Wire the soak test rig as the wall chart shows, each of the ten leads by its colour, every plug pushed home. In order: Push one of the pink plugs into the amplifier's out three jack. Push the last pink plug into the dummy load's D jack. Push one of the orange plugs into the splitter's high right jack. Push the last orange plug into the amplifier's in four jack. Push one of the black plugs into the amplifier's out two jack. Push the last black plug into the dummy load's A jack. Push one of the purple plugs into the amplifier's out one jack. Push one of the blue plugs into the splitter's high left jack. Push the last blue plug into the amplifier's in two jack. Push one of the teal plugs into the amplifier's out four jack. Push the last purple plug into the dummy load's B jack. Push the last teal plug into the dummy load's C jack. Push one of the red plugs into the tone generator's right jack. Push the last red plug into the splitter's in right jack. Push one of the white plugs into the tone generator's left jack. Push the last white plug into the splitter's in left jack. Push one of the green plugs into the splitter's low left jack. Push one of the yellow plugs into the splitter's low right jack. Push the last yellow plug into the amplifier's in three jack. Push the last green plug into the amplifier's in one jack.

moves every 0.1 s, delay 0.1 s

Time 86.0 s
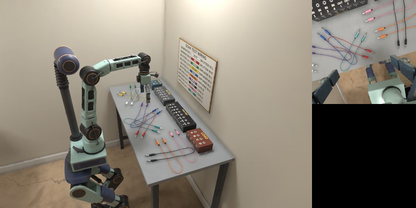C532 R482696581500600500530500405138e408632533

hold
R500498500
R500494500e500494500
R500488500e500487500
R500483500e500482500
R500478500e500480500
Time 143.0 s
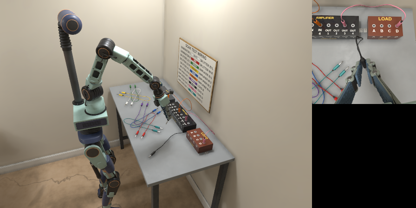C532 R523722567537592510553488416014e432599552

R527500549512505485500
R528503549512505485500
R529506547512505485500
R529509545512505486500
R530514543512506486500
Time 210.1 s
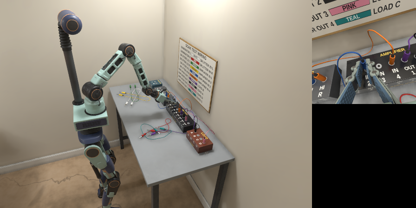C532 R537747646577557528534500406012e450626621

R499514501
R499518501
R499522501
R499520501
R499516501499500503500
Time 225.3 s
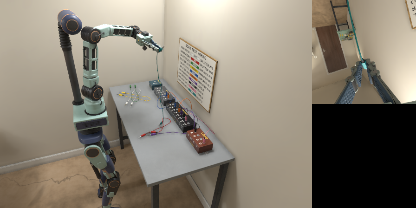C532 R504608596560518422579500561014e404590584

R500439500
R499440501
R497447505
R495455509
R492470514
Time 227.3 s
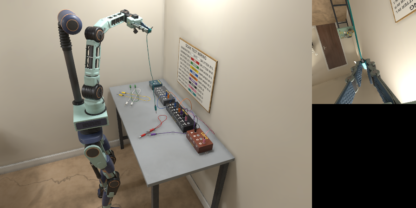C532 R484598628561516422579500562014e403594605

R494556523e498509522
R504559514
R513559506
R522557496
R528555488
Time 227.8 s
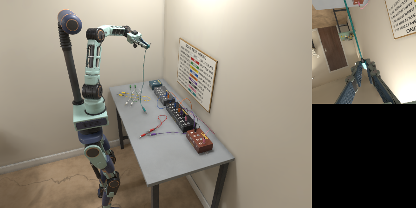C532 R486630636560516422579500561014e405599615

R532552483
R533549482
R534549481
R534550481
R528540484506501499500
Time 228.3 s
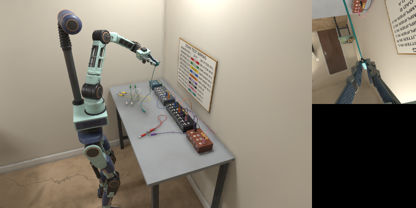C532 R503658626560516422579500561014e414605622

R521529487513504497500
R518522488520506495500
R518523488525508494500
R518525488528509493500
R518526488529509493500
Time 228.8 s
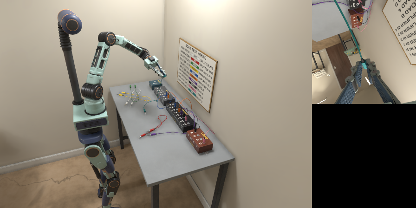C532 R515675619553536424584475547014e421606620

R518525487529509493500
R518525487528509493500
R519525486528509493500
R520525486529510492500
R519525486528509492500
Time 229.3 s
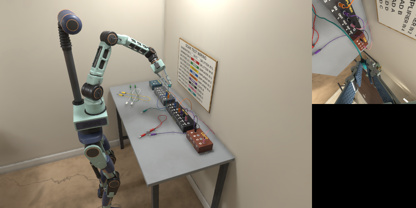C532 R525689611548565442584446509014e425602610

R520525485529509492500
R521524485529509493500
R522523484528509493500
R522523484528509493500
R522521484529509493500
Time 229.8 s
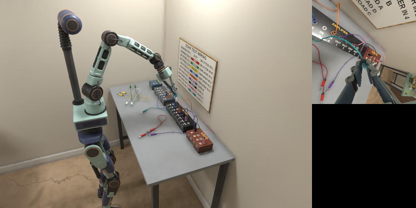C532 R537703603552581473572442463014e430599599

R524519483529510492500
R526517483528509492500
R524516484525508493500
R520514486522507494500
R516515488520507495500
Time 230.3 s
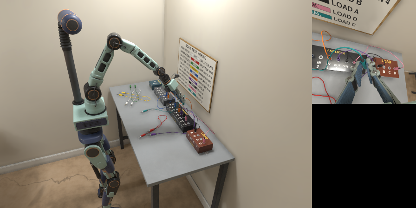C532 R550712594561579504554461426014e441601581

R514519490521507494500
R513524492522507494500
R511526493523506494500
R508525496521506494500
R505527498518505494500
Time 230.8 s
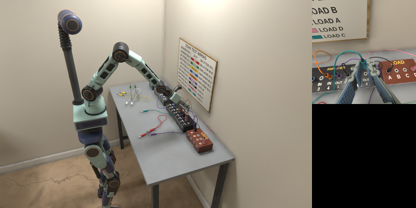C532 R557724588572566523539489409014e453613552

R502531500512503496500
R501531501507502498500
R500527501
R499519500
R499509500
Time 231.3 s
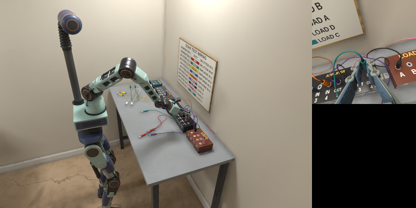C532 R558739588576558529534503406014e462627542

hold
hold
hold
R499503501
R499506501
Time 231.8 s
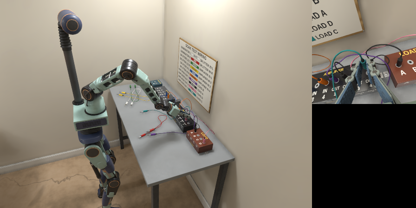C532 R558740588576558529534502406014e462627543

R499509501
R500510500
R500513500
R499515500
R499516501
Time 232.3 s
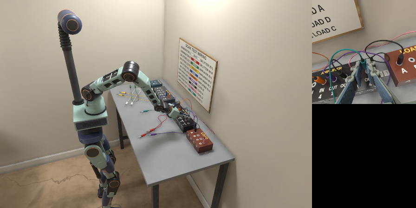C532 R558746588577557529534502406014e465631543

R499518501
R499518501
R498520501
R499519501
R498515501
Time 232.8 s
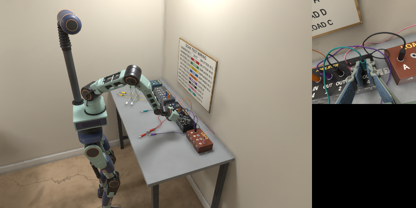C532 R558751588578556529534501406014e468636542

hold
hold
R499508501
R499503501500499505516
R499502501
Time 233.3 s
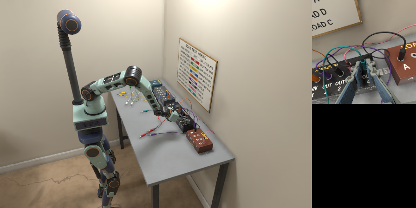C532 R558751588578556529534502406014e468636541

R499502501500500502500
hold
R499497500
R490489496
R481481492499500501500
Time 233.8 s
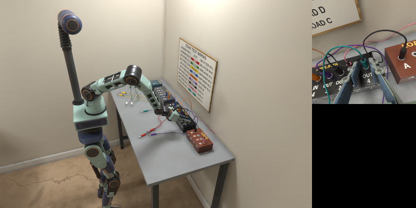C532 R558751589576558529534502406030e467635542

R478477491498500506500
R479479493497501513503
R479482493495502518500
R476483493493501521500
R475484492493502523500
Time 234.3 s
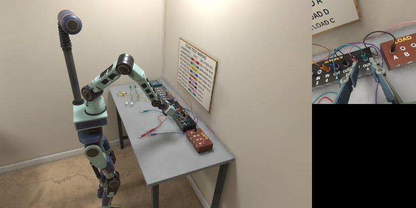C532 R545739584563574524532504405033e453614549

R474487492494502523500
R474491492494502523500
R473496492493502523500
R473500493493502523500
R474503493493502523500
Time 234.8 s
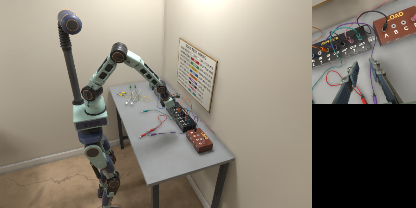C532 R530734580527595513527505404033e449607560

R474506493493502523500
R475509494493502523500
R476512495493502523500
R477514495493502523500
R478517495493501523500
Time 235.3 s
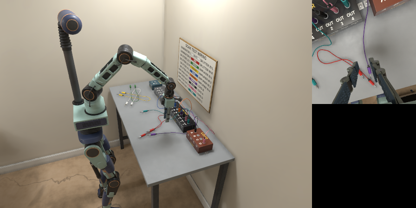C532 R518738577489599502522504403033e457614564

R480519496493501522500
R484522497493502521500
R489524497494502520500
R494525499496501515500
R498523499497501509500
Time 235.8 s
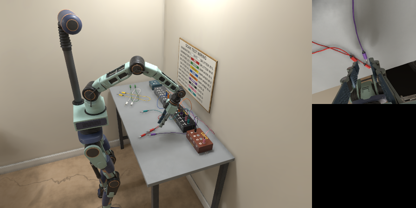C532 R508750575448585492517501402033e476639570

R499514500
hold
hold
hold
R490507498500499500500
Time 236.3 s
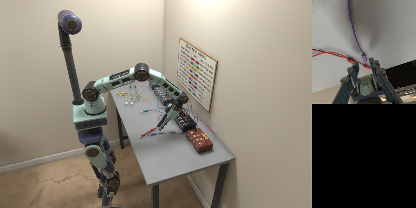C532 R507755575443582490517500401033e478643571

R479515496500498500500e497494494
R478521496500498500500
R485524497500498500500
R491524499
R497518500
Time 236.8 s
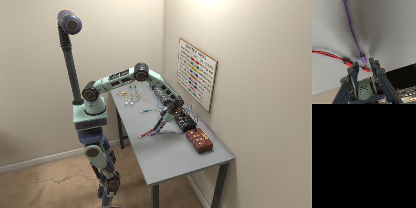C532 R498765573443582488520500402033e479645569

R499509500
R500504500
R500504500501500499490
R500504500500500500490
R500504500500500500490
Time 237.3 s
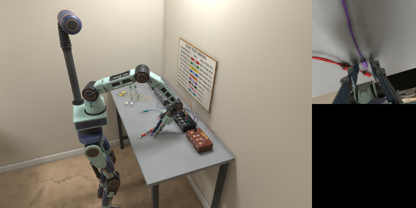C532 R498767573444582489520500402029e479646569

R500503501500500500490
R500503500500500500490
R500503500500500500482
hold
hold
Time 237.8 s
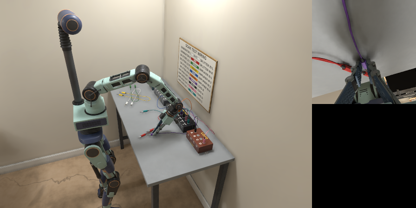C532 R498768573443581488520500402014e479646570

hold
hold
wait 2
R503488499501500499500
R506473498501499497500
R509457497502499492500
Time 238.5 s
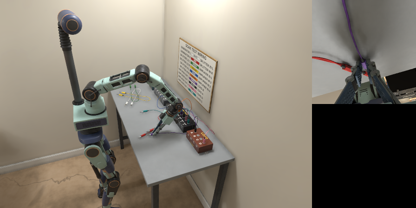C532 R499764573444582489520500402014e477641569

R511448497504499488500
R515443495505499484500
R520441493506499481500
R524443493506499481500
R528444492506499481500
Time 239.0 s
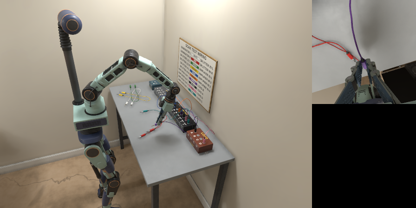C532 R507735570471596495523502403014e456613564

R532446491506498480500
R534449491506498480500
R536449490506499480500
R537449490507499480500
R537449490507498480500
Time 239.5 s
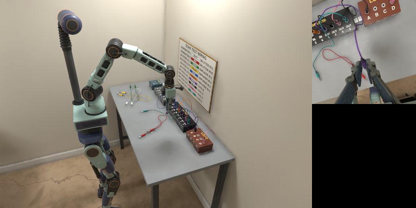C532 R526706565509599506526503404014e438600561

R538450491506498479500
R540451491506499478500e483494490
R543455492507499479500
R550462493507498478500
R556474497506498479500
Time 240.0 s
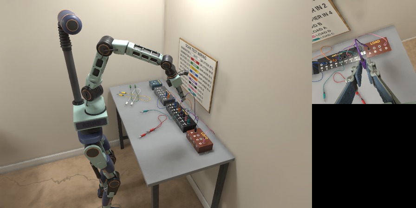C532 R548679560545587518531504405014e432599555

R561487500506499478500
R563499503507499479500
R559512503506499481500
R552524504505499485500
R540540503503500491500
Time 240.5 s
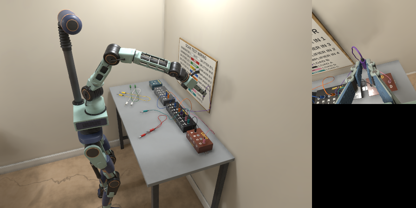C532 R580677560572563528535501406014e447612542

R528553502
R512561501500500498500
R496563499500500499500
R482561494
R472556491
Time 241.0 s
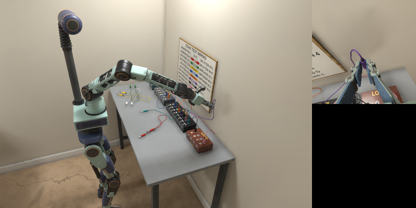C532 R588707559576558528534501406014e456629529

R464549487
R461542486
R471541490
R485541495
R494536498
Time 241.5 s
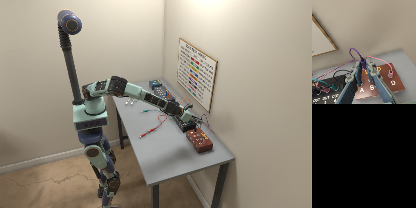C532 R571732554576558528534501406014e449643511

R498525499
R499513500
hold
hold
hold
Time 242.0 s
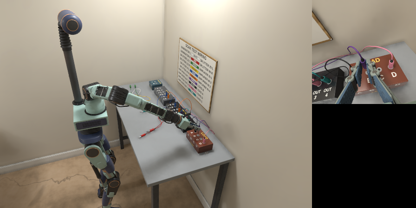C532 R571741553576559529535501406014e450649509

R500503500
R500506501
R500509500
R500511500
R500512500
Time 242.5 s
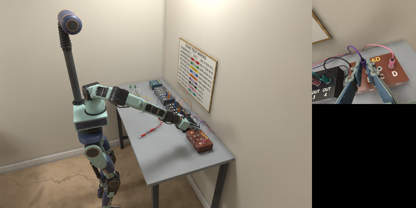C532 R571744554576559529535501406014e451652508

R499514500
R499516500
R499518500
R499518500
R499521501
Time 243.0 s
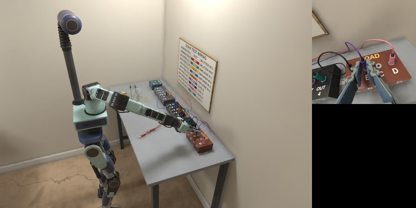C532 R571749553577557529535500406014e451659505

R499519501
R499515501
R499516501
hold
hold
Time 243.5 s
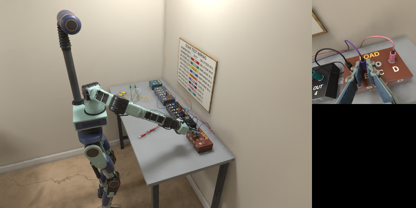C532 R571751553578556529534500406014e451662505

R500509501
R500503501500500504516
R500502501
hold
hold
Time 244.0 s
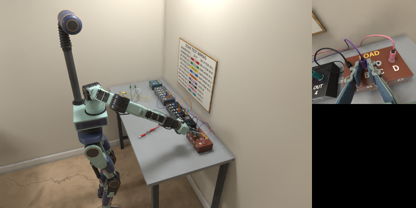C532 R571752554576558529534501406029e452660506

R498497499
R489488495
R477477492499500501500
R465468495498500506500
R459466502496500511503
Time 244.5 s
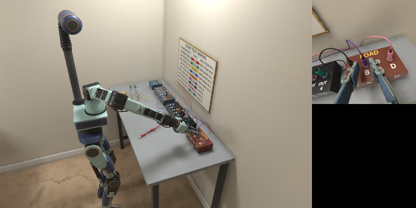C532 R563745551575560528534501406030e445646506

R456472516495500516500
R455480529494500519500
R460489539493500519500
R466496544494501519500e508455589
R471501545494501518500e507472580
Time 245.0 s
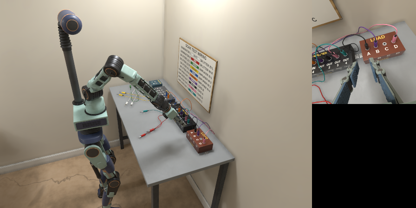C532 R541734565554582521534502406033e445610544

R471502547493501518500e505482571
R470503550493501519500e504490564
R468504553492501521500e505497559
R467505556492500521500e507504553
R466506557492500521500
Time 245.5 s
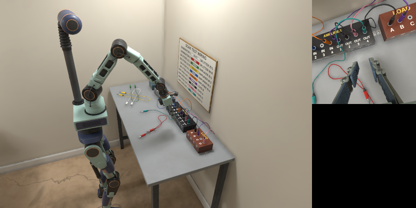C532 R525735591522597510531502405033e448606576

R466507557492501521500
R466507557493501521500
R467507555493500521500
R467507555493500521500
R468508556493501520500
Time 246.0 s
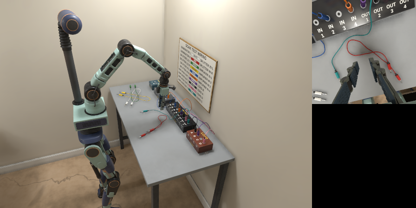C532 R507738622483599496530501405033e457617597

R467510557494501521500
R469513552494500520500
R474521545494500518500
R480528535496501514500
R489530519498501509500
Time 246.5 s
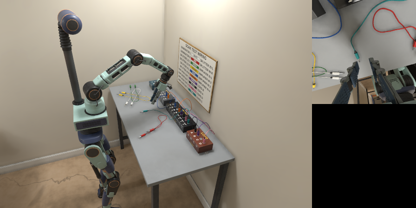C532 R491746650450585484529499404033e467644616

R496526506500500504500
R500514501
R500504500
hold
hold
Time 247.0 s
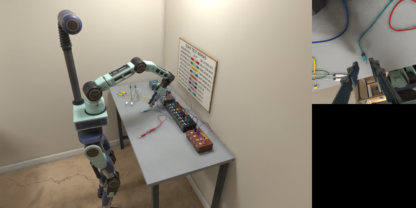C532 R489755653445582484528500404033e469651618

R490507497
R480515494
R480522494
R485525496
R491523498
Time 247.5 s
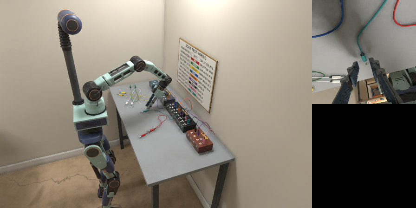C532 R482762651445582484528500404033e468650618

R496518499
R500510500
hold
R501504500500500500490
R501504500500500500490
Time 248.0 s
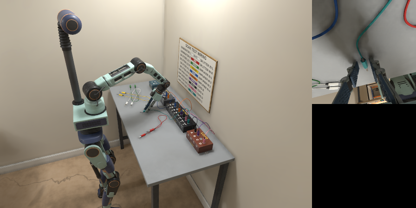C532 R480767651445582484528500404033e469653619

R500504500501500500490
R499503500501500500490
R500503500500500500490
R499503502500500500483
hold
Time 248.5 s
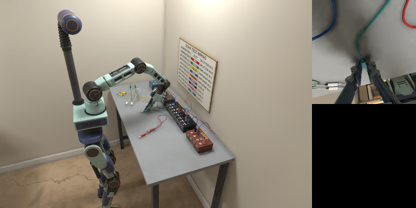C532 R481768650445582483528500404015e469653619

hold
hold
hold
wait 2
R502488499501500499500
R504472496501500498500
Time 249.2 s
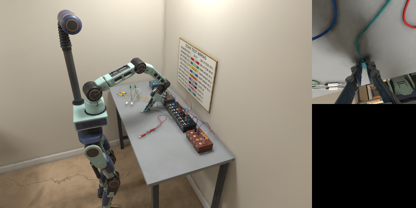C532 R481767650445582483529500404014e468651619

R506455492502500495500
R508445490503500492500
R510440487504499488500
R511440484504499487500
R513440482504500486500
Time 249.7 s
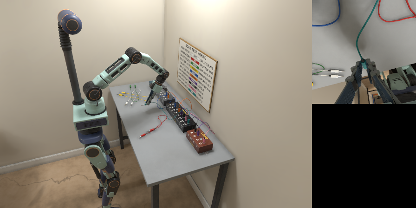C532 R485741645459590489529501404014e456622608

R516441480504500486500
R518444477504499486500
R521445475505499486500
R522447474505499486500
R524447473505500485500
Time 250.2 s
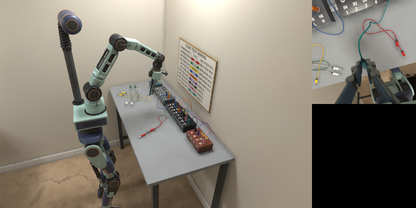C532 R495709633485599498530502405014e435600592

R523447472504500485500
R523447473504500486500
R524447472505500485500
R524449471505499485500
R527452468505499485500
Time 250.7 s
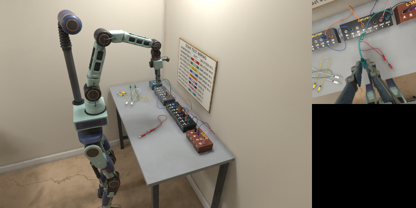C532 R507680617514599507531502405014e416591580

R531459466505500485500
R537469461505500485500
R540479457505500485500
R543490455505500485500
R544499454505500484500
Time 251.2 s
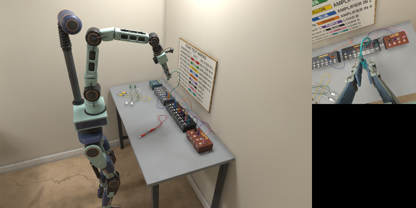C532 R526662596540590516533502406014e411590575

R545504454505500484500
R546506456505500484500
R549507459505500485500
R552508463505500485500
R555509467505500484500
